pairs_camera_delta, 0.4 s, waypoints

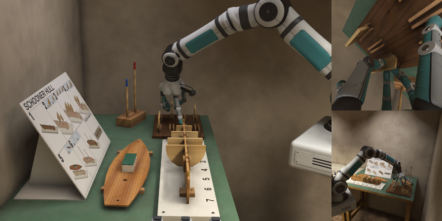R 26 -16 1600, 0 76 65, -100 -1 1, 19, tips 0 -17 147, 111 -36 131, 11 14 146, -10 14 147, -111 -36 131. Base. Camera 517, 1 -96 -28

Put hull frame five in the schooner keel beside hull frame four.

position x=+0 y=+2 z=+1 rotation rx=+0.0 ry=+0.1 rz=-0.1 grip=-7 thumb thumb_x=+0 thumb_y=+5 thumb_z=+0 index index_x=+2 index_y=-1 index_z=-1 middle middle_x=-3 middle_y=-3 middle_z=+0 ring ring_x=+3 ring_y=-4 ring_z=+0 little little_x=-2 little_y=-1 little_z=-2
